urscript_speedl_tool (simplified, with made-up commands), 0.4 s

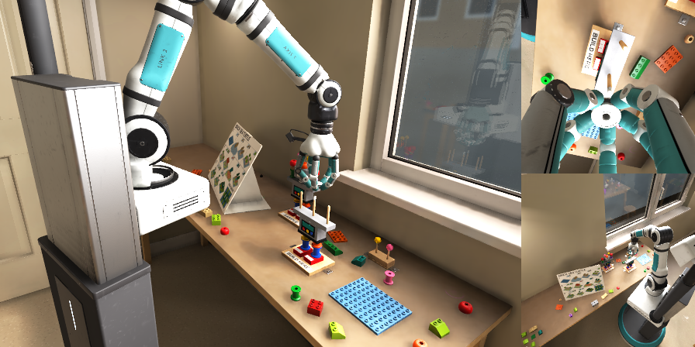R 164 367 903, 0 100 0, 100 0 -4, 23, tips 0 -21 145, 18 -6 145, 11 15 143, -11 15 145, -20 -7 145. Base. Camera 619, 0 35 94, 100 -1 0

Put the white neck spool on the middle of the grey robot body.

speedl(in_tool([0.005, -0.002, 0.013, 0.00, 0.00, 0.00]), a=5)
rq_move(242)
set_thumb([0.000, 0.000, 0.000])
set_index([0.000, 0.000, 0.000])
set_middle([0.000, 0.000, 0.000])
set_ring([0.000, 0.000, 0.000])
set_little([0.000, 0.000, 0.000])
set_base([0.000, 0.000, 0.000])
